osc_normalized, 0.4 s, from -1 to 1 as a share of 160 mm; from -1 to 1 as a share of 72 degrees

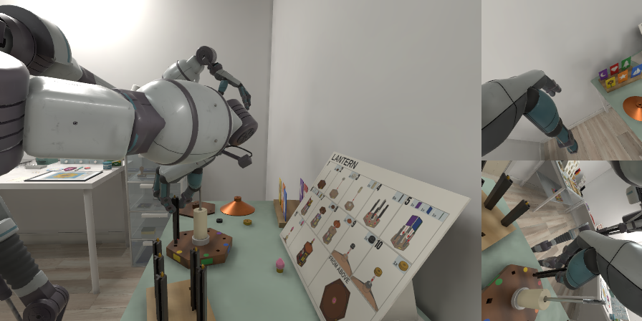R 543 -92 144, -18 40 -90, -94 -33 4, 4, tips 22 45 153, 34 69 154, 9 69 154. L 701 502 398, 0 0 -100, -100 0 0, 119, tips 21 14 152, 30 -130 154, 6 -130 154. Base. Camera 657 -726 371, 7 98 -18, 100 -7 2

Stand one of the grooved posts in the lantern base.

[-0.005, 0.002, -0.011, -0.002, 0.004, 0.000, 1.00, 0.000, 0.000, 0.000, 0.000, 0.000, 0.000, 0.000, 0.000, 0.000, 0.000, 0.000, 0.000, 0.000, 0.000, 0.000, -1.00, 0.000, 0.000, 0.000, 0.000, 0.000, 0.000, 0.000, 0.000, 0.000, 0.000, 0.000, 0.000]
